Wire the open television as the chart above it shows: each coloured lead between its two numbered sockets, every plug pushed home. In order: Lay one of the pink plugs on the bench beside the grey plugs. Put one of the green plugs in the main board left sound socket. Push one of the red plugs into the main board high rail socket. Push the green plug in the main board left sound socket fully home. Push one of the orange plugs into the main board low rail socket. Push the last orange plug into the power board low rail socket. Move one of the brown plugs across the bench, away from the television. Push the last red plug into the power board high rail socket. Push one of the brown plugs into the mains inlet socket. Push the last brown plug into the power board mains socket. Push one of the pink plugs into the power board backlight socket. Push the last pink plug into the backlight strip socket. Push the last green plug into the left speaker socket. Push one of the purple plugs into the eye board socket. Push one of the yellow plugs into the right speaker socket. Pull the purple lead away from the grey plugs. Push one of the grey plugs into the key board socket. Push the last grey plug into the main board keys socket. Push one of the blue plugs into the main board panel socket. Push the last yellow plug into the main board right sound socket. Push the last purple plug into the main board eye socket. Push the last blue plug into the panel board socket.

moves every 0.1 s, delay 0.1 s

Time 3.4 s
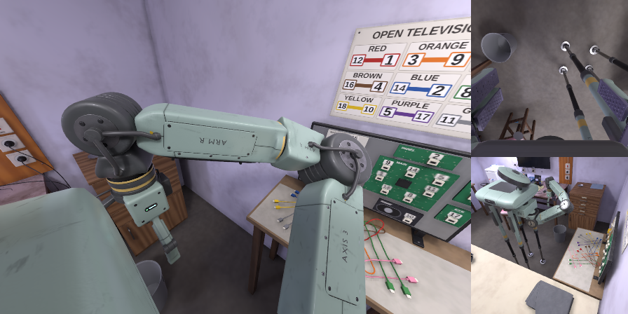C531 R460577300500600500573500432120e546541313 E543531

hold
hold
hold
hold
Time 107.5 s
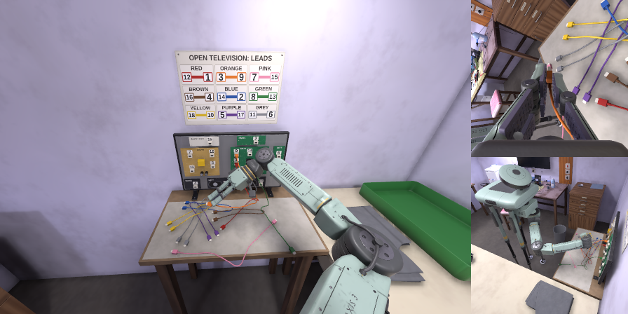C527 R481602366419553476530574560007e570587301 E497527

R503489529487538515500e518525469
R502489528489538516500e517527466
R501489528492539518500e516517466
R498492527494537519500
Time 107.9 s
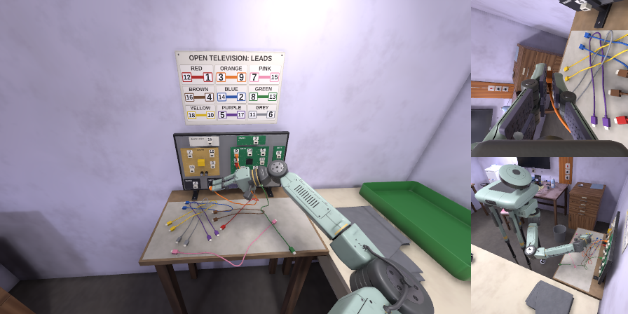C527 R482596378407533517537590523007e577597288 E497527

R495496526496533520500
R494501527496525522500
R494503526497516521500
R496504522496508516500
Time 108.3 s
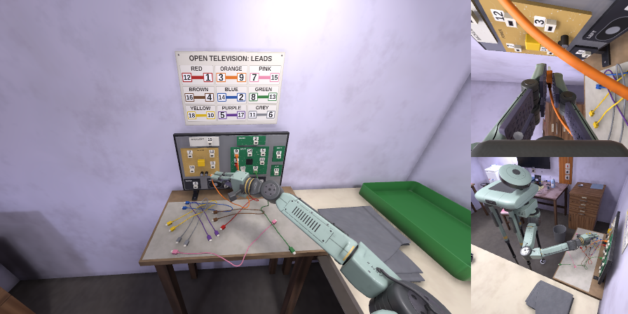C527 R481594390419510557514599502007e581600281 E497527

R497503515496503510500
R499502507497501505500
R499501502
hold
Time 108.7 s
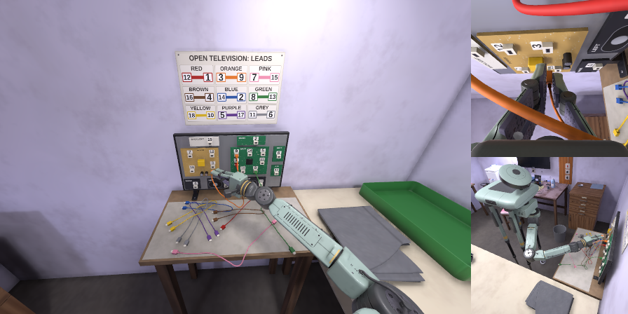C527 R480595397422499563496600497007e577608284 E497527

hold
hold
hold
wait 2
R499499505501501500500
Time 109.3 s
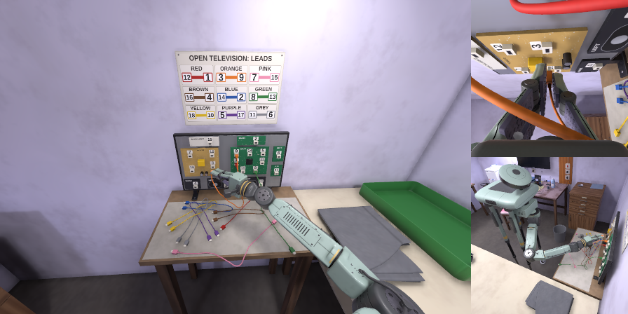C527 R480595397422499563497600497007e577607284 E497527

R498498510
R498499512
R500500511500501500500
R500500509
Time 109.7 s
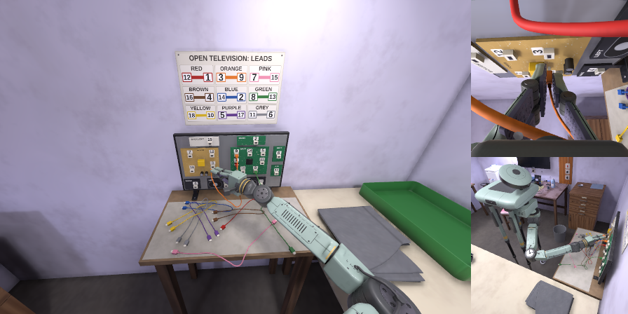C527 R479595400423499563497600497007e576608287 E497527

R500500508
hold
hold
hold
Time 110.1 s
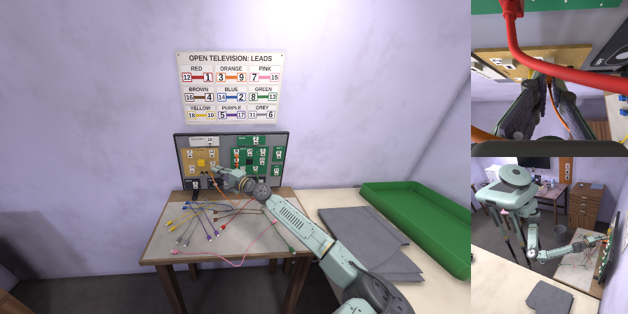C527 R479595403423499564496600497007e575608289 E497527

hold
hold
R500500501500500499500
R500500503
R499500504
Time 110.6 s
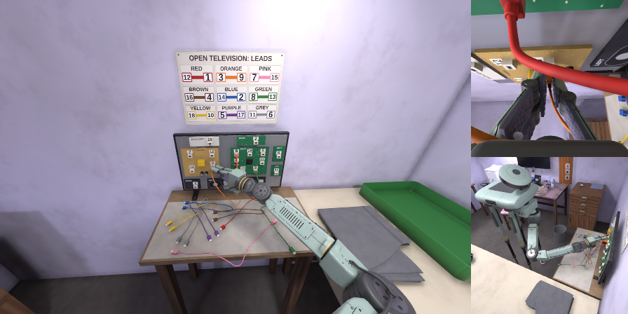C527 R479595403423499564497600498007e575608289 E497527

R500500505
R500500506
R499500507
R498500507500502500500
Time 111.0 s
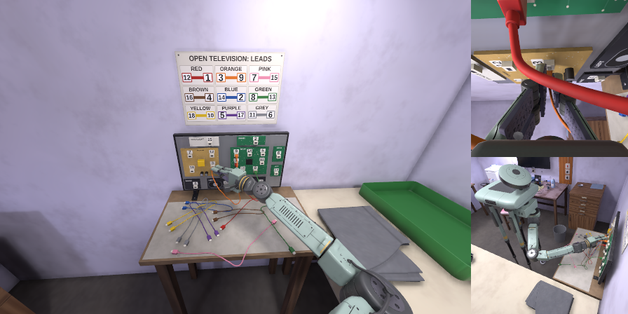C527 R479595404423500563498600497007e574608290 E497527

R498500508500503500500
R498500509500504500500
R497500508500504500500
R497500506
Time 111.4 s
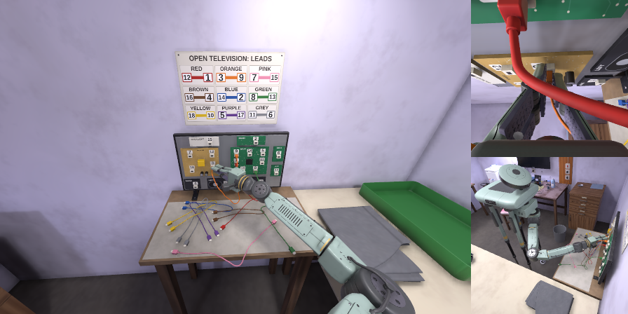C527 R479595406424500565498600497007e574606290 E497527

R497500508
R497500509
R497500510
R499501501500500500500
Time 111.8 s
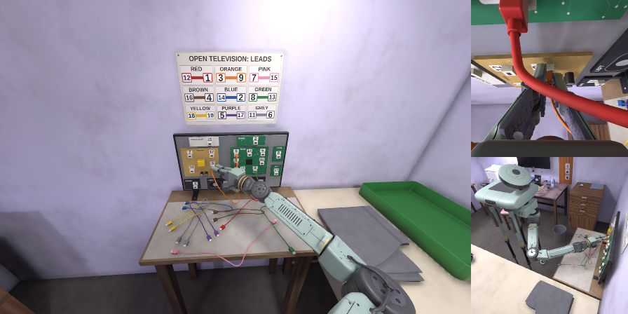C527 R479595406424500565498600497008e574605291 E497527

hold
hold
hold
hold
R499501501
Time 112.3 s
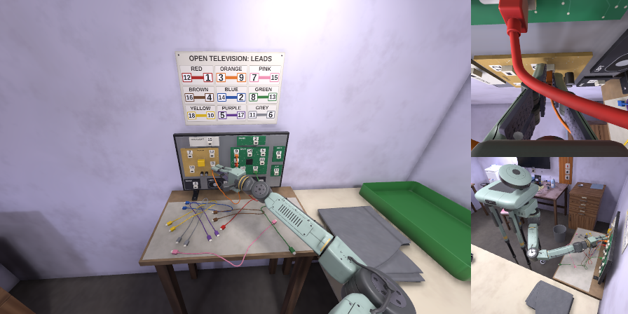C527 R479595406424500566498600498008e574606290 E497527

R500500500
hold
hold
hold
R500500500500500500514
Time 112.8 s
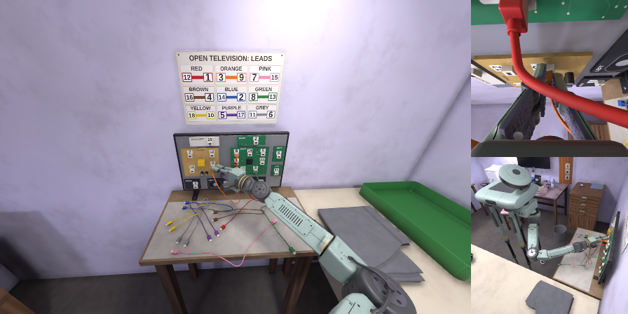C527 R479595406425500566498600497008e575605290 E497527

hold
hold
hold
R500500500500500500525
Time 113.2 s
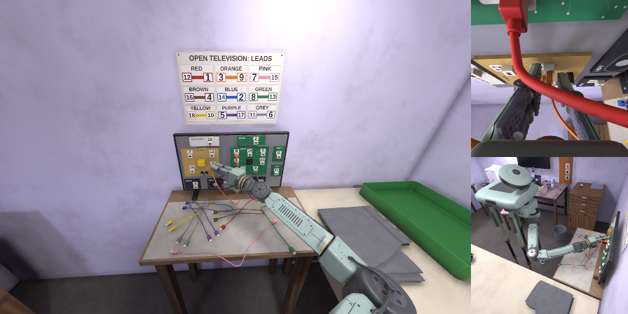C527 R479595406425500566498600497022e575605290 E497527

R503500498
R506500494
R511497488
R514493482
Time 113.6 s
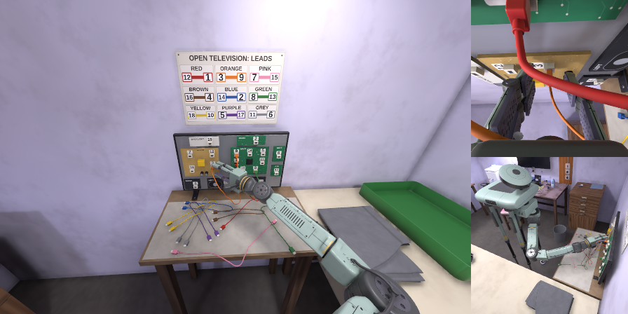C527 R481594404425500566498600497044e575606289 E497527

R513486477501500499500
R510480473503499496500
R505478470506497488500
R503479468508495479500
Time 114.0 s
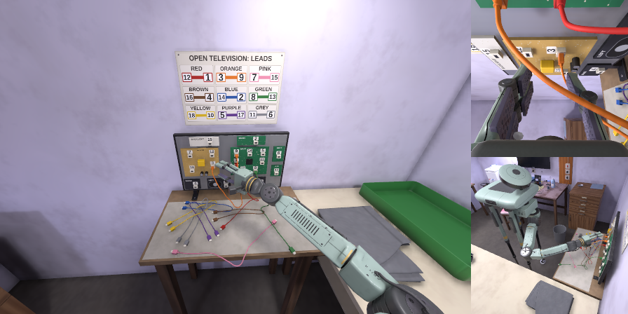C527 R486588393424502565503600500046e581602280 E497527

R500484468504493469500e509435485
R499489470497492461500e501419491
R498494474493492458500e490415499
R498498478492492457500e479418506
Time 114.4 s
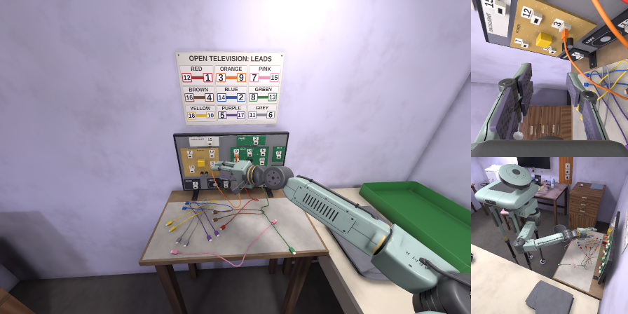C527 R486582380427537558548588505046e585576273 E497527

R496501480493491458500e475441517
R494503480493489459500e475467530
R496507480494484466500e481493535
R496512480495476474500e486502530
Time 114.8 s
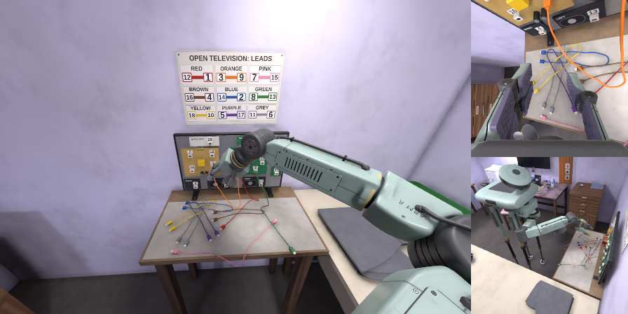C527 R485583372454577544588547508046e576551279 E497527

R496518478495467482500e491512526
R496522478494461488500e493521526
R495526483494458490500e490524530
R493528491495457490500e483521535
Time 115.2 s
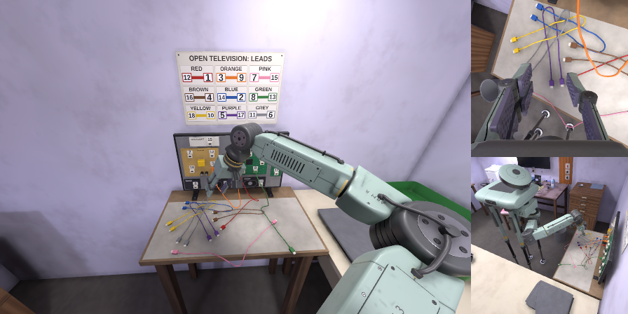C527 R483591363460590517583527549046e572556290 E497527

R490530500497457490500e475516539
R489532508499458489500e469515541
R488533512501458489500e465506538
R488534513502458489500e465503533
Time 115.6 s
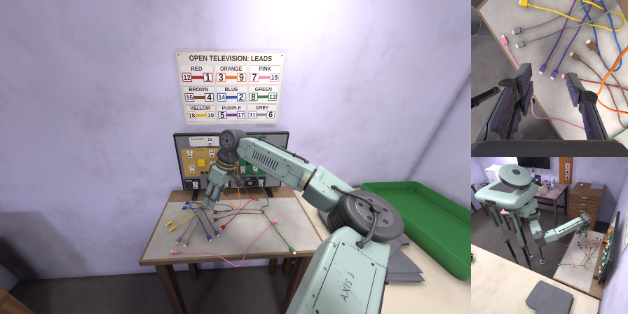C527 R480603363472596492542520589046e563563306 E497527

R490533512504459490500e469506527
R490533511506458490500e472509523
R491532510507461491500e478509517
R492531509508465493500e484508512
